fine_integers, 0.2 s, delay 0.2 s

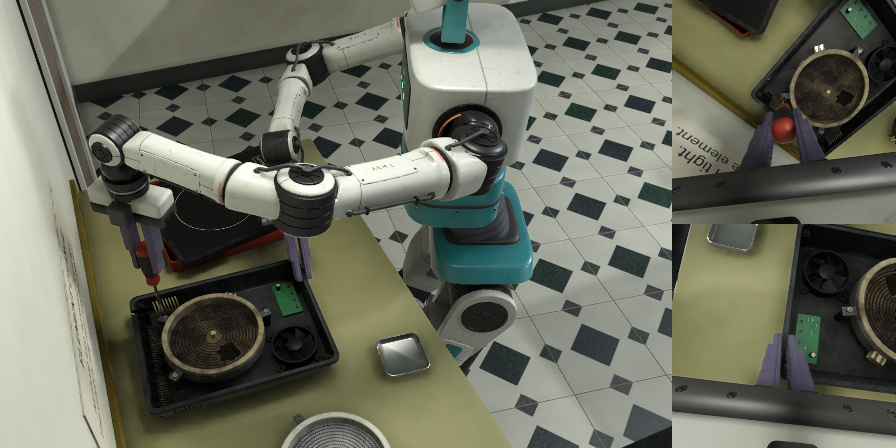R 337 187 56, -18 47 -87, 93 36 0, 8. L 594 305 201, 0 0 -100, -95 30 0, 27. Base. Camera 248 1107 1035, 2 -74 -68, -100 -3 0
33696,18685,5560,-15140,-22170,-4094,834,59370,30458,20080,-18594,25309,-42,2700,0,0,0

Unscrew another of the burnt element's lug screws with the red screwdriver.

33467,18631,5565,-15007,-22242,-3920,540,59276,30578,19783,-27808,14614,-53,13,-3,3,3
